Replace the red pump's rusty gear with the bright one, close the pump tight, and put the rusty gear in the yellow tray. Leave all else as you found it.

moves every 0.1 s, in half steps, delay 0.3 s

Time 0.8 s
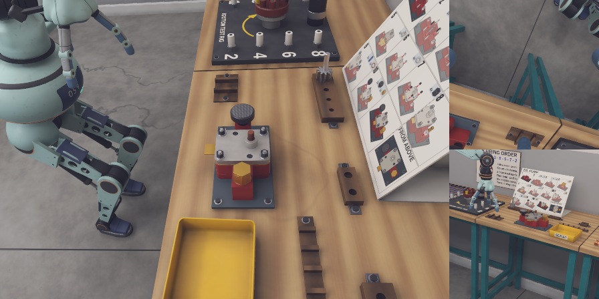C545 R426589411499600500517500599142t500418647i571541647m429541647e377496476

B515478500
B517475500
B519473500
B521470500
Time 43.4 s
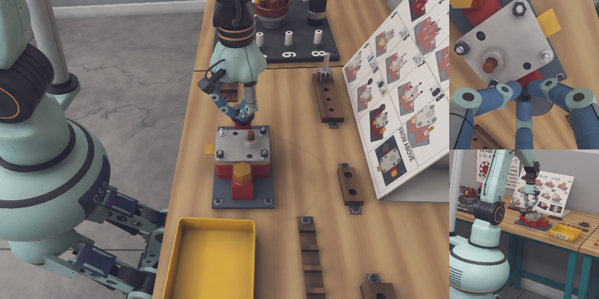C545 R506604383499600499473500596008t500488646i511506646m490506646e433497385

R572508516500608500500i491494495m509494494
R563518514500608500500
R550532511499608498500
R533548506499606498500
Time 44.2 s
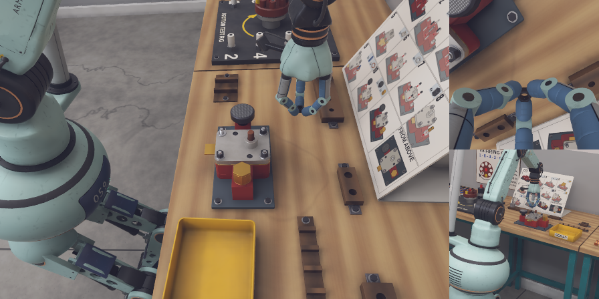C545 R533613389499600499598501522008t500488646i511506646m490506645e456511387

R498538501500552500500
R499520498500528500500
hold
hold
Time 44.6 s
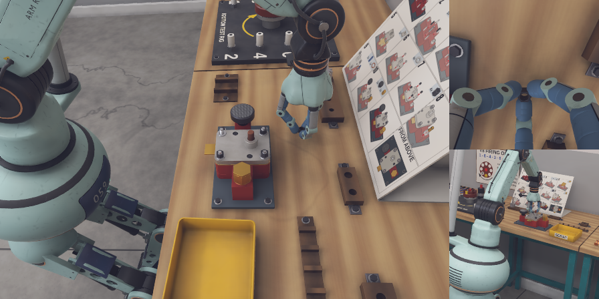C545 R534627389499600500591500460008t500488646i511506646m490506645e461516387

hold
Rt500506497i493496496m507496497
Rt500502499i498499499m502499499
Rt500499500i501501500m499500500
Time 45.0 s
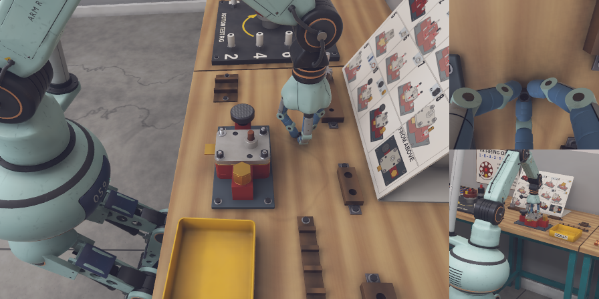C545 R533628389499600500588500452008t500488646i511506646m490506645e462516387

Rt500497500i503501500m497501500
Rt500497500i503501500m497501500
hold
Rt500498500i501501500m499501500
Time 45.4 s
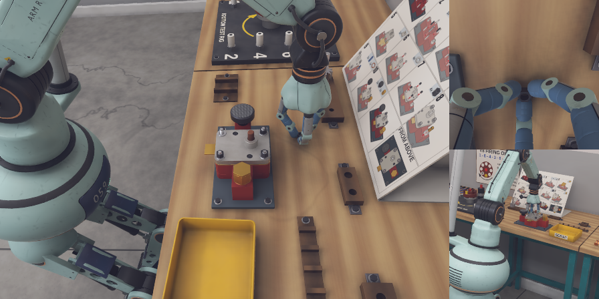C545 R533628389500600500588500453011t500487646i512507646m488507646e462516387

Rt500498500i501501500m499501500
R500498500
R500482500
R500468500m499501501
R500478500t500499501
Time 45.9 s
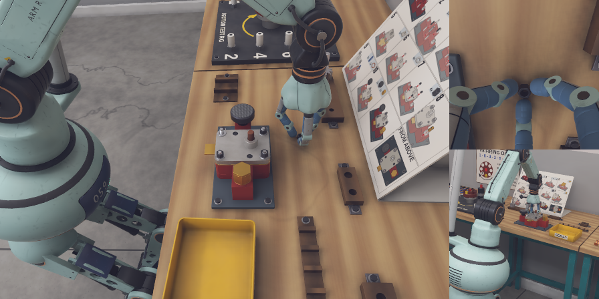C545 R533628389499600500588500453018t500483646i515508646m486508646e462516387

hold
hold
R500500500
R500496500500504500500t500506500i496499501m505497500
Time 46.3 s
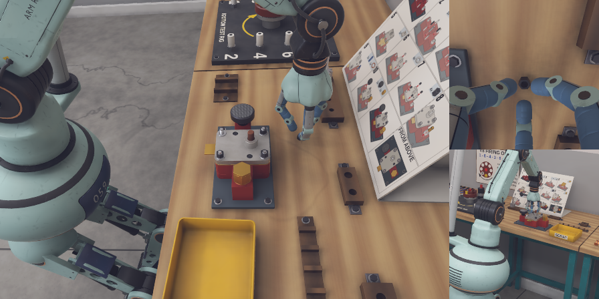C545 R533624389500600500588500453019t500482647i515508646m485509647e460514387

R500476500500524500500
R500452500500546500500t500506499i496498500m505497499
R497430500500570500500t500506499i495497499m505497499
R493418498500588500500t500506500i495497500m505497500
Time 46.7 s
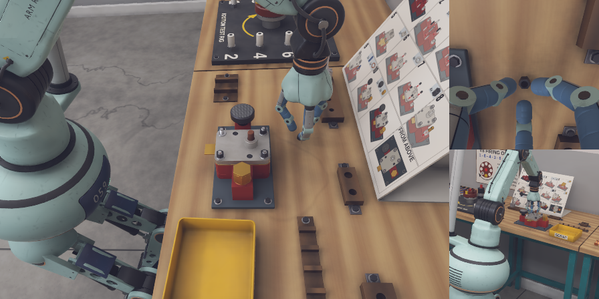C545 R533623389499600500586500449015t500485647i514508647m486508647e459514387

R478426489500596500500i496497500
R460442476500604500500t500505500i496497500m504498500
R438466462501606502500t500502499i498499499m502499499
R422488455501602502500t500505498i494497497m506496497
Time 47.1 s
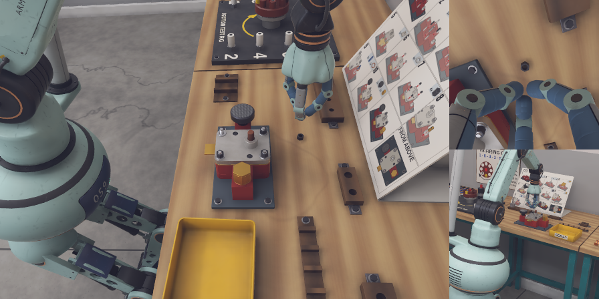C545 R532607388500600500546500411002t500492647i509505647m492505647e451508386

R413498450500604500500i494496497
R409500448500604500500t500505498m506496497
R410500449501602502500
R413502450500602503500
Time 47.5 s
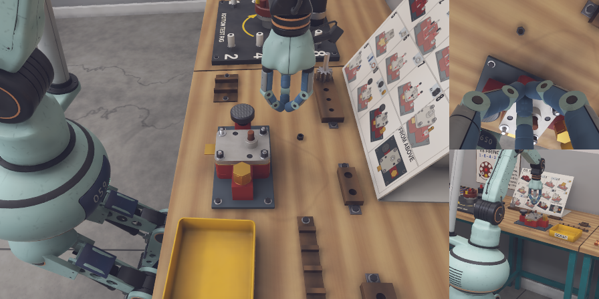C545 R516601378500600500460500409000t500493647i507504647m493504647e437499384

R422510455500600503500
R436520462500596503500
R463532476500574503500
R485538491498554501500
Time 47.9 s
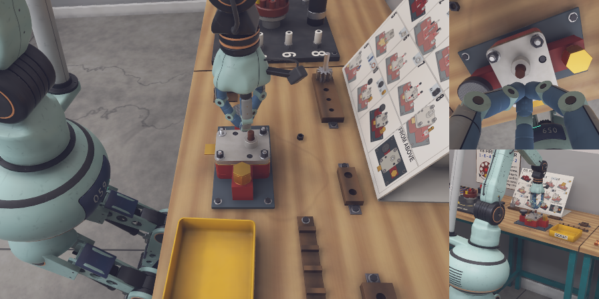C545 R498601368501600501411501455000t500493647i507504647m493504647e423494384

R497524500498528501500
hold
R500500500
hold
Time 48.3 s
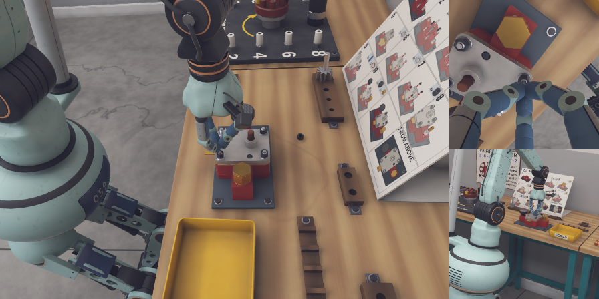C545 R491608364500600500400500504000t500493647i507504647m493504647e423494383

R502504499500492500500i495497497m505497497
R500518500500450500500
R500532500500406500500
R500524500499386498500
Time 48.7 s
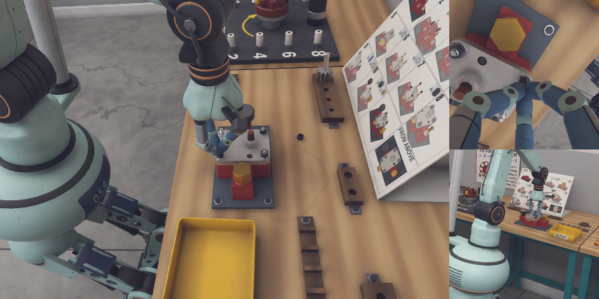C545 R491608364500600500400500505000t500493647i507504647m493504647e424494383

R500522500500384500500t500507496i491494494m510494494
R500522500500384500500t500508496i490493494m511492494
R500522500500380500500t500509495i488492493m512492493
R500522500498378501500t500510495i487492493m513491493
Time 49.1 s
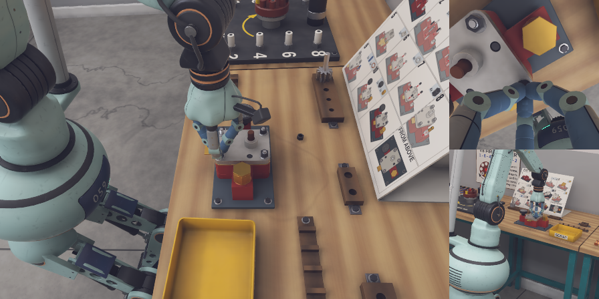C545 R491610364501600500427500432000t500494647i507505647m493505647e425494383

R500522500498380501500t500511495i486491492m514490492
R500522500500382500500t500512494i485491491m515490491
R500522500500382500500
R500522500498382501500
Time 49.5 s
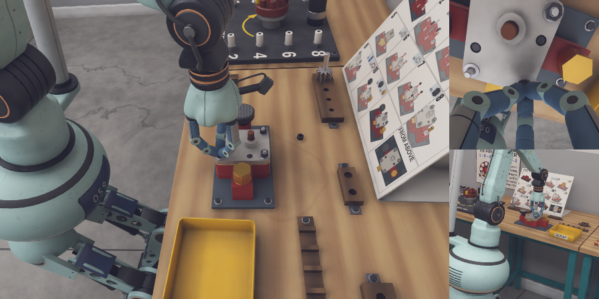C545 R491610364501600500498500400000t500494647i507505647m494505647e424494383

R500522500498380501500
R500522500500380503500
R500522500500380503500
R500522500500382500500
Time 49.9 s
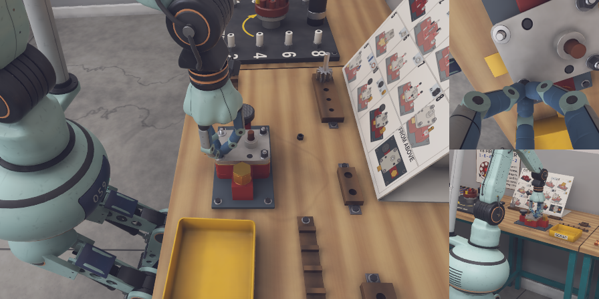C545 R491610364501600500576499436000t500494647i507505647m494505647e424494383

R498522501500382500500
R498522501498380501500
R500522500498380501500
R500522500498380501500
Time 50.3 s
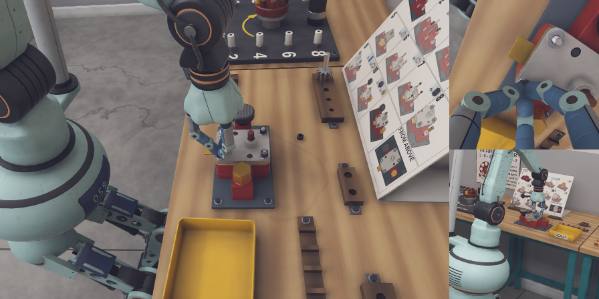C545 R491610364501600500598499519000t500494647i507505647m494505647e424494383

R498522501498380501500
R498522501498380501500
R500522500498380501500
R500522500498382501500
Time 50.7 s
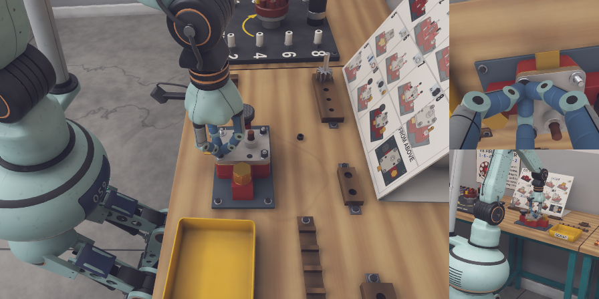C545 R491610364501600500546500589000t500494647i507505647m494505647e424494383

R500522500500380500500
R500522500500382500500
R500518500498390501500
R500502500498432501500
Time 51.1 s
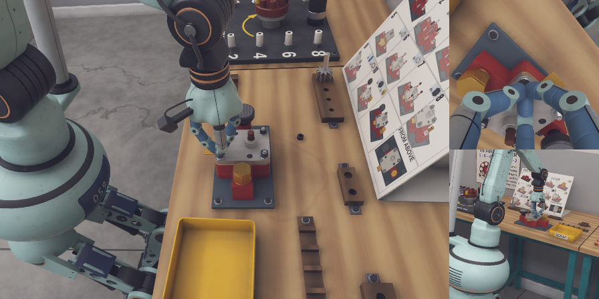C545 R491610364501600500448500585000t500494647i507505647m494505647e424494383

R500486500
R499484498500496500500
hold
R500498500
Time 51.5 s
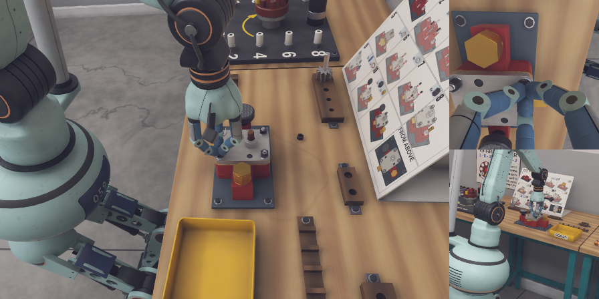C545 R491610364500600500412500548000t500494647i507504647m494505647e424494383

hold
R500500500500508500500
R500500500500550500500
R500500500501594502500
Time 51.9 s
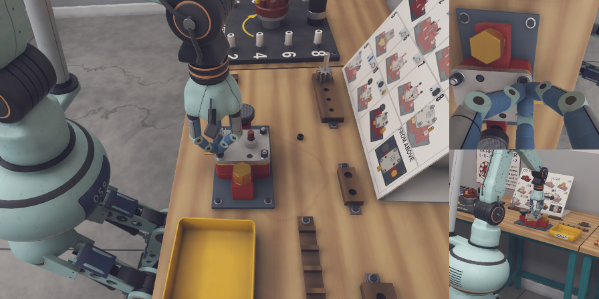C545 R491608364500600500412500548000t500495647i506504647m494505647e423494383

R500500500501614502500t500509495i489493493m511492493
R500502500500618500500t500503498i496497497m504496497
R500500500500618500500m504497497
R500500500501618502500i496498497
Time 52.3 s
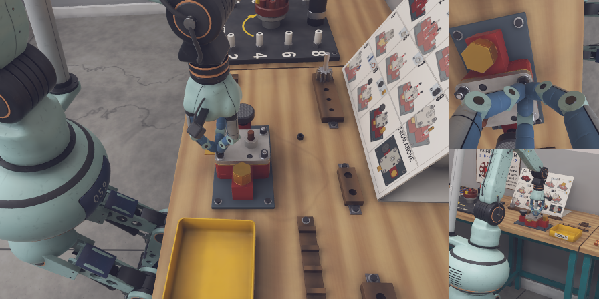C545 R491608364500600500444500583000t500495647i506504647m494505647e423494383

R500500500501620502500
R500500500500618500500i495498498
R500500500500620500500
R500500500500620500500t500503498
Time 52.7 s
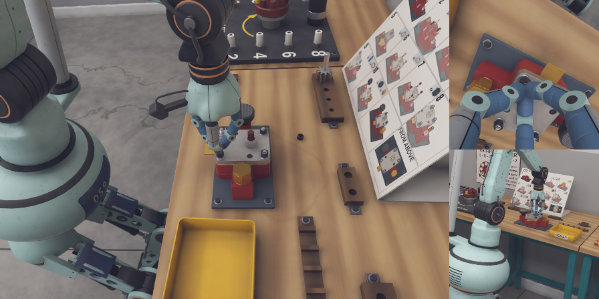C545 R491608364500600500530500595000t500494647i507504647m494505647e423494383

R500500500501618502500
R500500500503616500500
R500502500502618499500
R500500500500618500500
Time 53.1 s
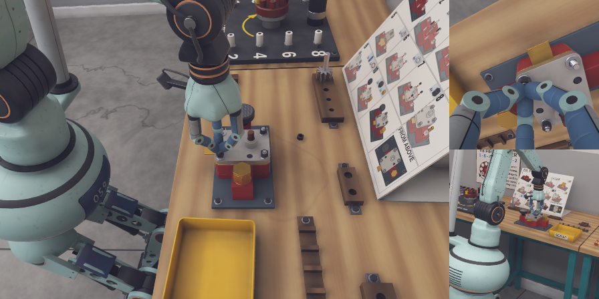C545 R491608364500600500593500535000t500494647i507505647m494505647e423494383

R500500500501616502500
R500500500501616502500
R500500500500618500500
R501500502500618500500
